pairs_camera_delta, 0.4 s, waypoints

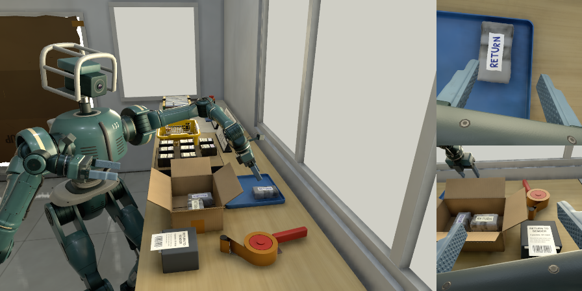R -314 76 906, 95 15 27, 25 19 -95, 110. L 165 117 1249, 49 82 30, 0 34 -94, 70. Base. Camera 690, -1 -93 -36

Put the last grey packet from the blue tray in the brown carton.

R: position x=+0 y=+0 z=+0 | L: position x=+19 y=+23 z=+22 rotation rx=+2.1 ry=-9.7 rz=-1.0 | base forward=+0 left=+0 turn_left=+0.0
